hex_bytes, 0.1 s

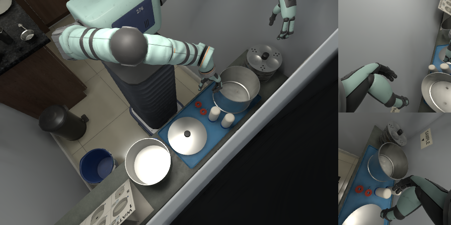R 113 741 393, -30 92 -25, 94 33 6, 52, tips 13 7 105, 18 71 105, 3 73 105. L 329 521 498, 3 100 0, -28 1 96, 52, tips 13 -7 105, 18 -71 105, 4 -72 105. Base. Camera 989, -7 93 36, 100 7 0

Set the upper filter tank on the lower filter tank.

8128668037BB8247979398007F47FE8007E77FF8007D08017E280A9317FD7D79C393980080E7FE8008197FE800830801800800800
